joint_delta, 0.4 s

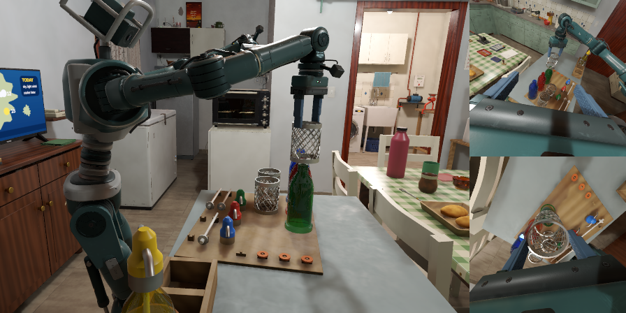R joints 104 53 -84 62 -90 109 75, 528 -435 316, -1 0 -100, -90 -43 1, 77. L joints 104 13 -70 38 -40 80 -58, 596 -9 500, -4 -93 -37, -100 4 0, 110. Torso joints 481. Base. Camera 37 -1167 421, 35 91 -23, 93 -36 2

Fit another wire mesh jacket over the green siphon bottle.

R447525496541498446514492 L500500500499500500500500
